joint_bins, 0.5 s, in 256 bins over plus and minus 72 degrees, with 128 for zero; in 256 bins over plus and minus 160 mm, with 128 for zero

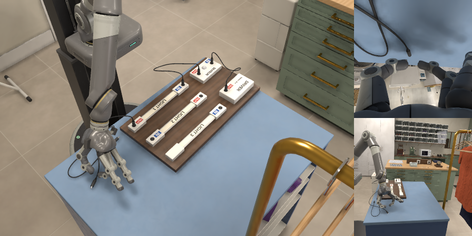R joints 6 35 -33 121 26 0 -70, 499 -389 908, 24 -49 -84, 95 28 11, 21, tips 0 -23 158, 30 125 157, 0 21 160, -30 125 157. Torso joints 768. Base. Camera 1172 -620 1988, -46 43 -77, 72 70 -3

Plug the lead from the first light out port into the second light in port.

143 134 142 127 127 119 130 35 128 128 128 128 128 128 128 128 128 128 128 128 128 128 128 128
